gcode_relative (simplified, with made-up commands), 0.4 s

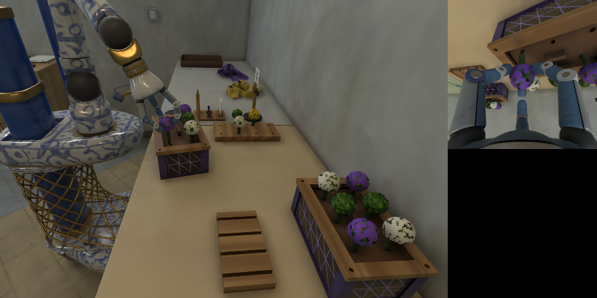R 380 -265 962, 40 -7 -91, 60 78 20, 39, tips 0 -28 146, 25 13 146, -24 13 146. Base. Camera 473 -893 1269, 10 84 -54, 99 -10 4

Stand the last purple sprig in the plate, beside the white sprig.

G91 G1 X3.0 Y-0.1 Z-7.0 A0.0 B0.0 C0.0 S23.6
M100 (index) -1.9 1.0 -0.4
